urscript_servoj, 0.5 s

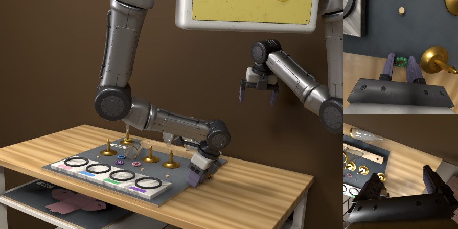R joints -3 15 -23 129 5 -105 37, 359 -166 1115, 29 0 -96, -14 -99 -5, 94. L joints 15 16 -89 90 1 -91 140, 216 55 880, 23 29 -93, 81 -59 2, 30. Torso joints 731. Base. Camera -977 247 1379, 97 -9 -23, -8 -100 3
servoj([-0.0439, 0.2552, -0.4090, 2.2576, 0.0904, -1.8390, 0.6453]) # right
rq_move(0) # right
servoj([0.2678, 0.2837, -1.5520, 1.5780, 0.0188, -1.5917, 2.4516]) # left
rq_move(174) # left
set_torso([0.731])
set_base([0.000, 0.000, 0.0000])

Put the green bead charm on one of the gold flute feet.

servoj([-0.0451, 0.2552, -0.4096, 2.2548, 0.0897, -1.8350, 0.6454]) # right
servoj([0.3032, 0.3332, -1.5053, 1.7128, 0.1356, -1.5944, 2.4068]) # left
rq_move(190) # left
set_torso([0.732])
